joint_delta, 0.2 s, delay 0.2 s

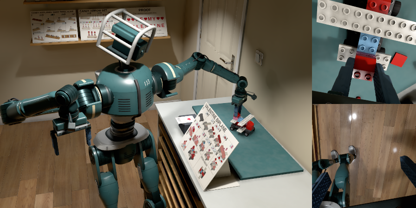R joints 135 80 -104 114 -69 114 -141, 331 -380 417, 0 0 -100, -2 -100 0, 110. L joints 83 117 -112 70 104 -65 -33, 85 737 121, -1 0 -100, 29 -96 0, 30. Torso joints 470. Base. Camera 1366 -686 1136, -75 48 -46, 53 85 1

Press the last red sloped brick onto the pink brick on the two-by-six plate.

R500499500500501500502500 L505495486493504507497490 B500500500
